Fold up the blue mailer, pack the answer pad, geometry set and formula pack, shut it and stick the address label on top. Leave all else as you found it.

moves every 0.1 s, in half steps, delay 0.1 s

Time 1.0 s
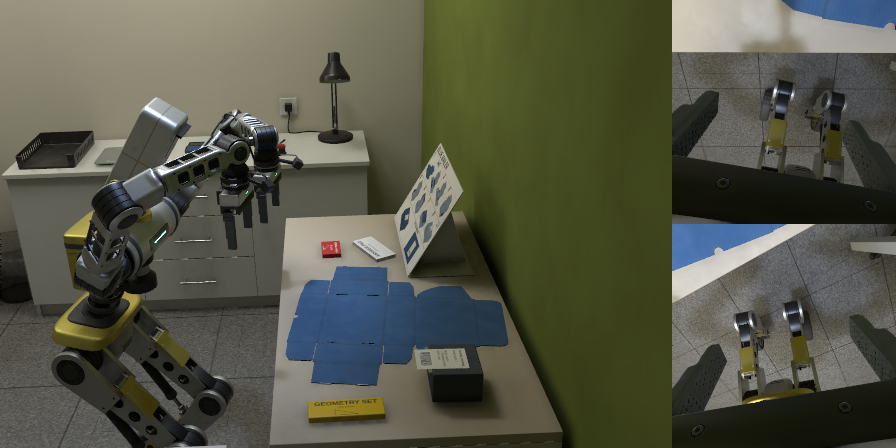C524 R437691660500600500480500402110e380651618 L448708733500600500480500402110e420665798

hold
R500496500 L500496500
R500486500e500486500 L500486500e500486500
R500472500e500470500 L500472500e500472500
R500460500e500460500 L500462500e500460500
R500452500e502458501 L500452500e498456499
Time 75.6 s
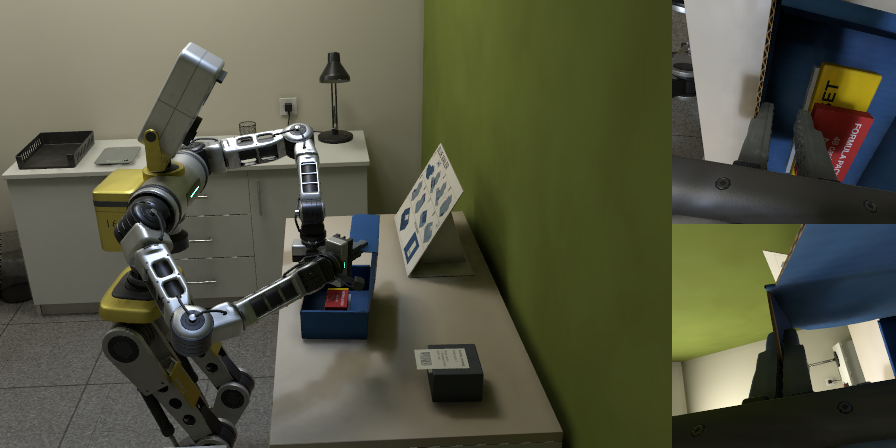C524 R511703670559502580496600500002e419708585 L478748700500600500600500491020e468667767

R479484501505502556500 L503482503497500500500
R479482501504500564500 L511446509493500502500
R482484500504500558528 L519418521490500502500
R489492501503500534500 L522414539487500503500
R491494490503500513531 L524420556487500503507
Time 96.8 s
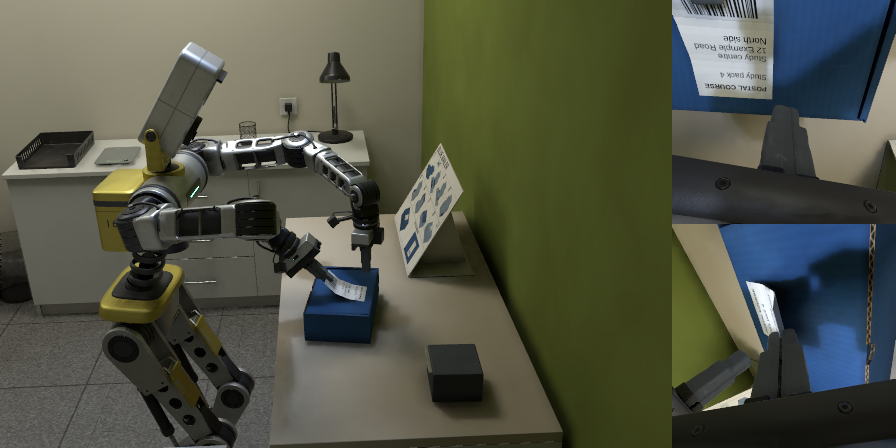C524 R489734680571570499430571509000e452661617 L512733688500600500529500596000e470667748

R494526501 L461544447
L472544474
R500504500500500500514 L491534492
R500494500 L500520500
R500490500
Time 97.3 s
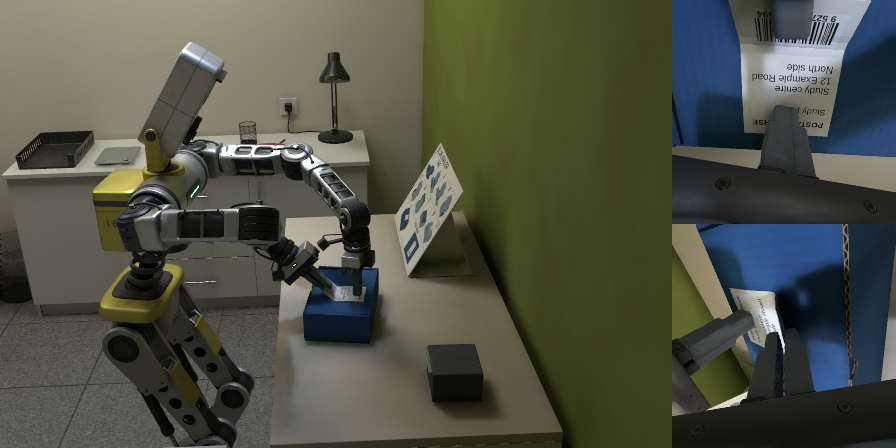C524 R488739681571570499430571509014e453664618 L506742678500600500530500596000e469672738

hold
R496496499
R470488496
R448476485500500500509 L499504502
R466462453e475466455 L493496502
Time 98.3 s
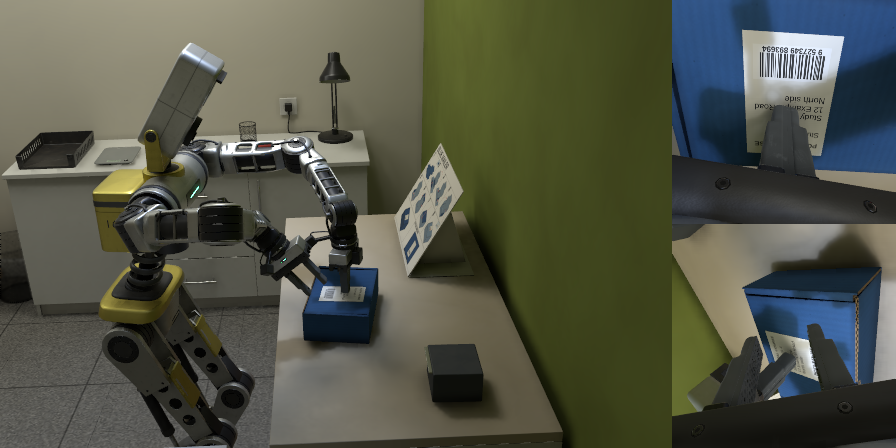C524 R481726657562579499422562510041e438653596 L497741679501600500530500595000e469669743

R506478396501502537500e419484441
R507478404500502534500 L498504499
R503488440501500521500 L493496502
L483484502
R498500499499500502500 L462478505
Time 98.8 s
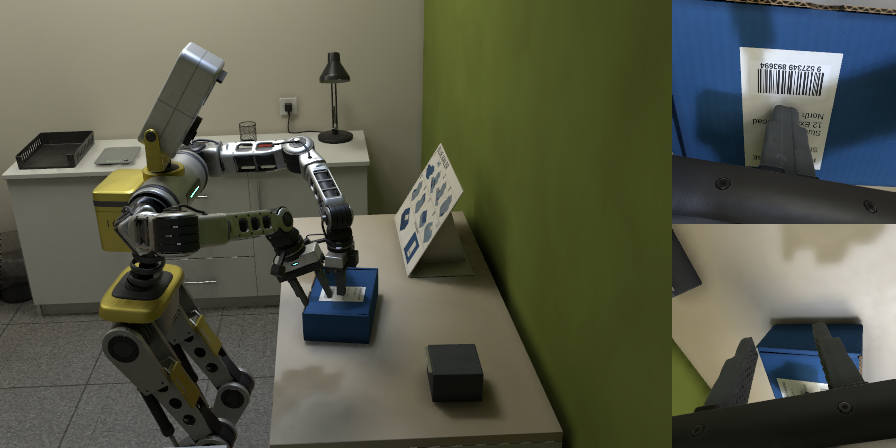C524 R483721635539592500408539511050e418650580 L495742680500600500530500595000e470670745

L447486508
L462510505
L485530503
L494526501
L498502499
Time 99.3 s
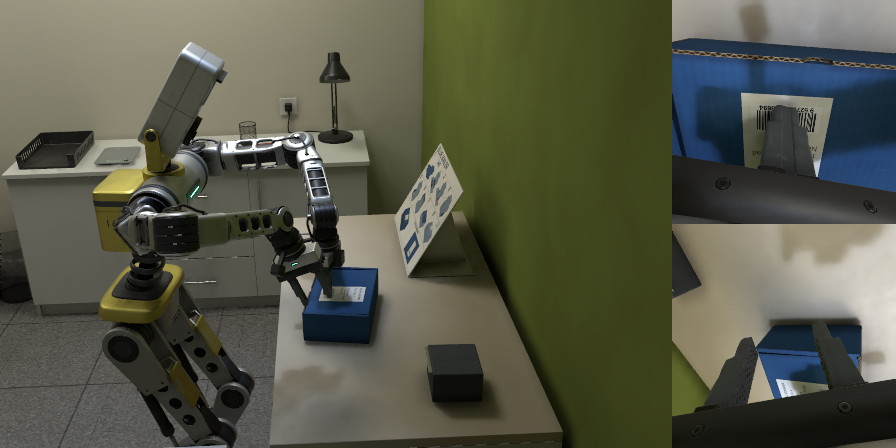C524 R482721635539592499408538511050e418650580 L487743681501600500530500596000e470668748

L502462504502496501500
L506422515502488501510
L518418547500478500509
L531442575500472500516
R502500501 L538458592500470500500
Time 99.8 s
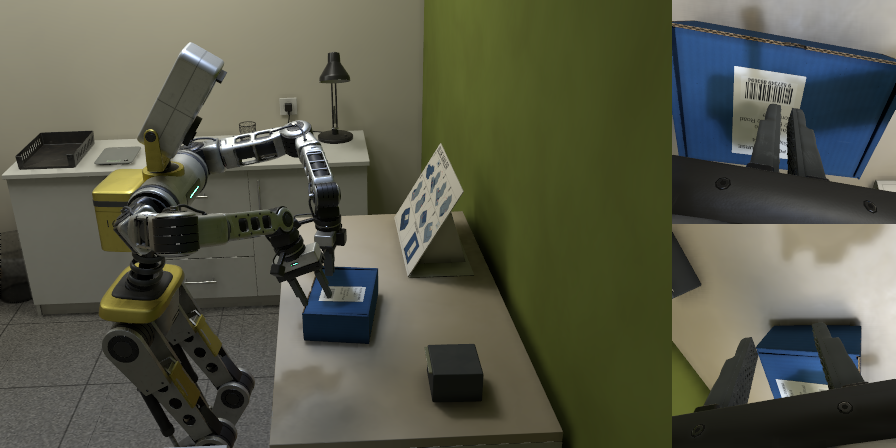C524 R482721635539592500408539511050e418650580 L489729688501600500518500598010e469661754

L540464593499470502518e483476574
L538464594500470500500
L538466594500470500517
L540466596502470501500
L538468589502472501500
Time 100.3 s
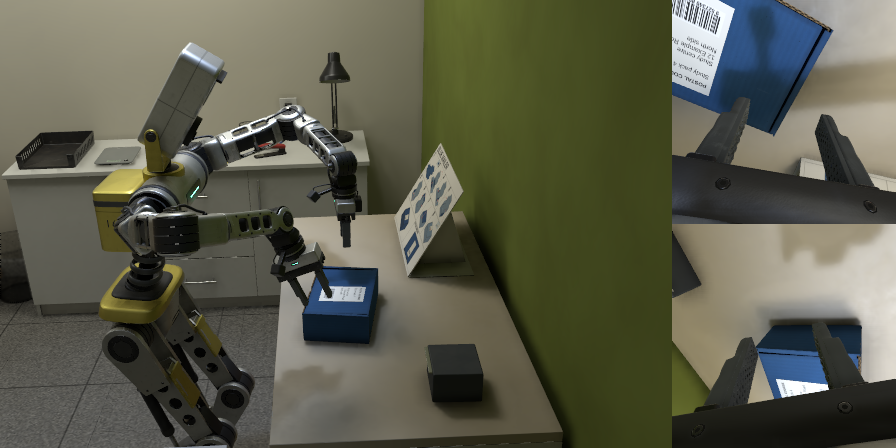C524 R482721635539592500408538511050e418650580 L500719714500600499489501599060e464656774

L522480552500482500500
L507494516
hold
hold
hold
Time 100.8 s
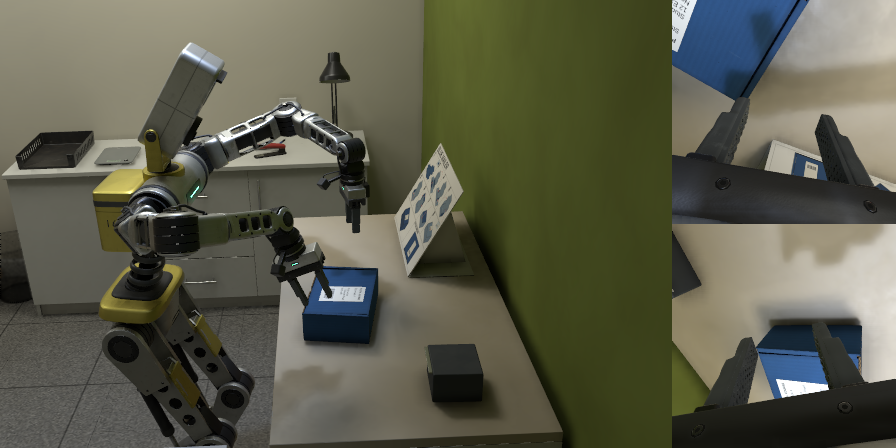C524 R483721635539592499408539511050e418650580 L505716723500600500478500598060e461655781

hold
L500500500
hold
hold
hold
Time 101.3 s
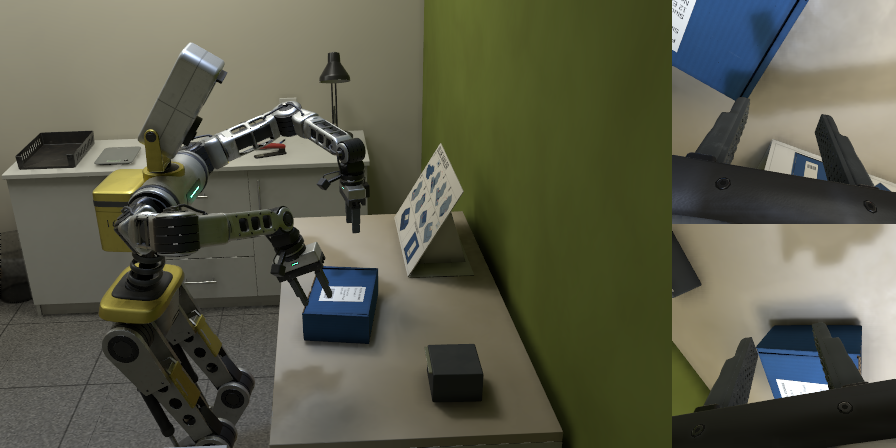C524 R483721635539592499408539511050e418650580 L505716723500600500479500598060e461655781

hold
hold
hold
hold
hold
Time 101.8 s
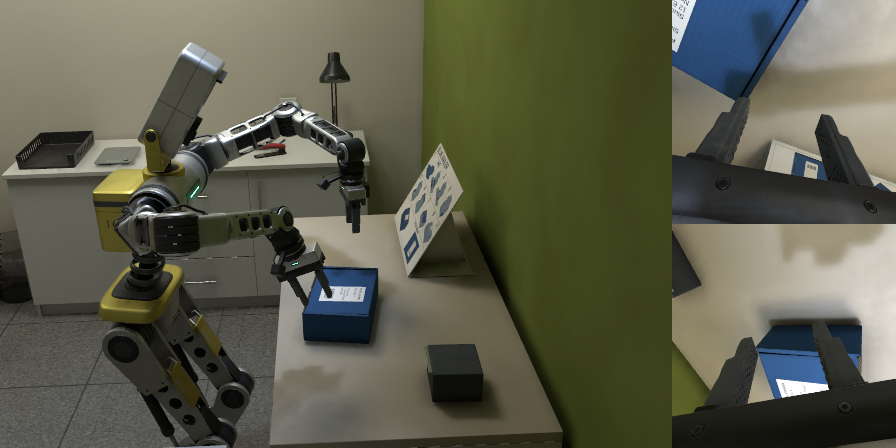C524 R483721635539592499408539511050e418650580 L505716723500600500479500598060e461655781

done
